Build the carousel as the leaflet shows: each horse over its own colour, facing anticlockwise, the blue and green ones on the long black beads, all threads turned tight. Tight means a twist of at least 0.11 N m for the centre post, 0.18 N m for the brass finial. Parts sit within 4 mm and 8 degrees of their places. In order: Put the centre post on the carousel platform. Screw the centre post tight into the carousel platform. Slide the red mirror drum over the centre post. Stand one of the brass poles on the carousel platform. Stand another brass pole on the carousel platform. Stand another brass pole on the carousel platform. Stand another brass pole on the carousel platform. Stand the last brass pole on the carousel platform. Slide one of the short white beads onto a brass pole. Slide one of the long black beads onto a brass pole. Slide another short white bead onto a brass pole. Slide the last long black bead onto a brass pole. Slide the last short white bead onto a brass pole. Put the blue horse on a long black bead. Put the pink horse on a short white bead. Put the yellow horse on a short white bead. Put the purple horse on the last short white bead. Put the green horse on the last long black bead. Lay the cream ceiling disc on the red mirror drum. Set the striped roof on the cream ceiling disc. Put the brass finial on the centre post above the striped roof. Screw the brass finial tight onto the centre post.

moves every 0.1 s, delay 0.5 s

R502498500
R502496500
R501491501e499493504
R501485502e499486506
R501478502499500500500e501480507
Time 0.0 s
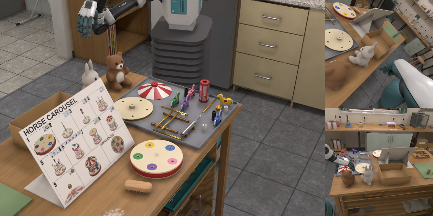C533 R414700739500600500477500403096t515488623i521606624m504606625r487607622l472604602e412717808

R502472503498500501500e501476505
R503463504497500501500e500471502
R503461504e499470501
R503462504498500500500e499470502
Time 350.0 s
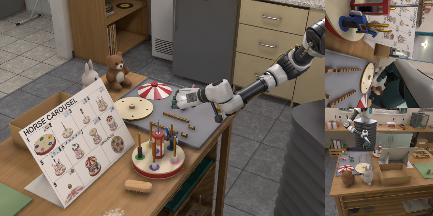C533 R517733622478563575404498474017t515525624i515569626m506543574r490541566l479539560e624685620

R511508555497521500500
R510508555496520500500
R510508555496520500500
R510508554496519500500
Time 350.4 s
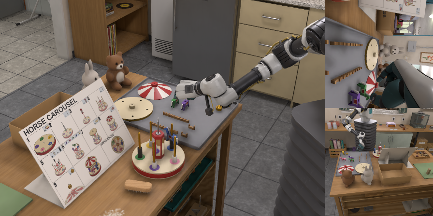C533 R522738644499567574400497502017t515525624i515569626m506543574r490541566l479539560e619676626

R509510544497516500500
R507511531498511500500
R504508515499506500500
hold
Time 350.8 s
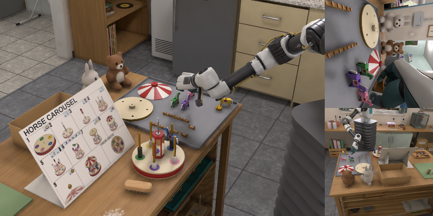C533 R527742667520571567405498530017t515525624i515569626m506543574r490541566l479539560e615674627

R500499499
hold
hold
R501506498
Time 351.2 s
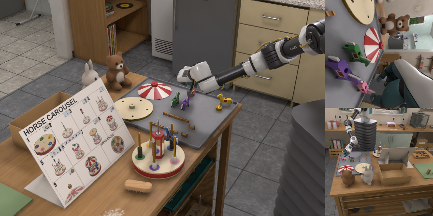C533 R531746685534574558414500551017t515525624i515569626m506543574r490541566l479539560e607679622

R501515498
R501520497500501500500
R500517497
R500512497
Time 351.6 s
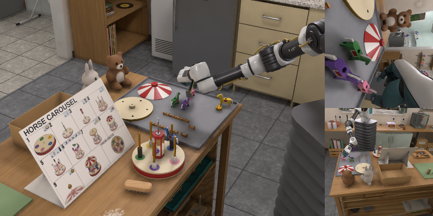C533 R531748687535574557415500552017t515525624i515569626m506543574r490541566l479539560e606680621

R501507498
R501502498
hold
hold
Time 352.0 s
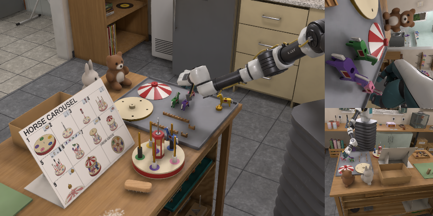C533 R531753687535574557415500553017t515525624i515569626m506543574r490541566l479539560e603684617

hold
hold
R501497499
R501496499
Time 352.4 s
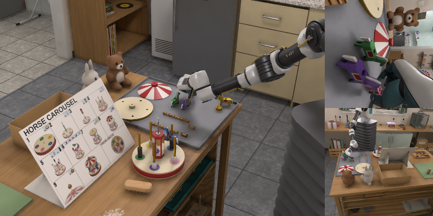C533 R531757686535574557415500553017t515525624i515569626m506543574r490541566l479539560e601687613

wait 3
Rt500504500i500494500
hold
Ri500494500
Rt500503500i501494500
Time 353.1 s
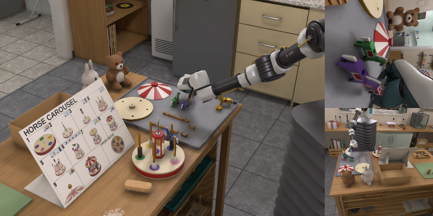C533 R531757687535574557415500553017t515525624i515569626m506543574r490541566l479539560e601687613

Rt500503500i501494500
Rt500503501i501494500
Rt499500500i500498499
Rt500505499i500494498m500500499r500500499l500500499
Rt501510497i501491497m500500497r500500497l501500497
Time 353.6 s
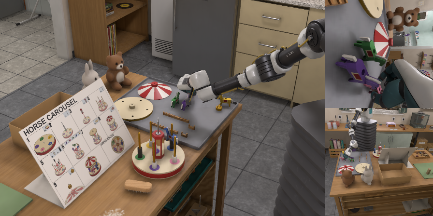C533 R531757687535574557415500553010t515528624i515564626m506543574r490541566l479539560e601687613

Rt502512496i502489496
R501494499m500500497r500500497l501501497
R501487499t501512497i502488496m500500497r500500497l501501497
R501478500m500500497
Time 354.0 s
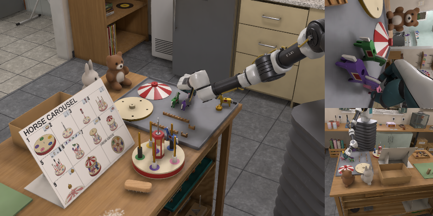C533 R531757687535574557415500553008t515529625i516559626m506543575r490541566l479539560e601687613

R500471500m500500497r500500497l500500498
R499466494
R497462482m500500497r500501497l500500498
R494465467
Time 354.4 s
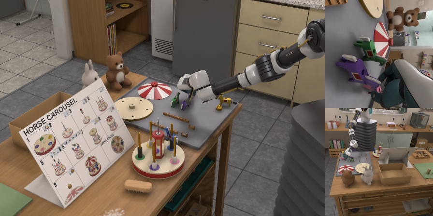C533 R532757686535574557415500553006t515530624i516558625m506543572r490540563l479539557e601687614

R492474453500499499500m500500497r500501498l500501498
R491482444
R490484442m500500497r499501499
R489484441500500500500
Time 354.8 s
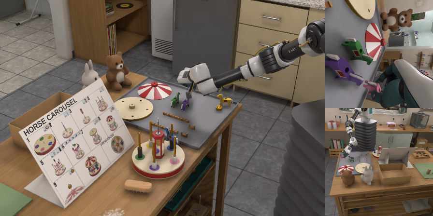C533 R531747686535574557415500553006t515530624i516558625m506544568r490540559l479540554e606680621

R489484442
R489485442m500501499r500501499l500501499
R489485442
R489485442500499500500
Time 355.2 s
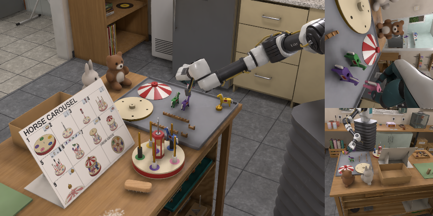C533 R529737670535574557414500552006t515530624i516558625m507544565r490541557l478541552e610673627

R489485442
R490486443
R490486443
R490485443
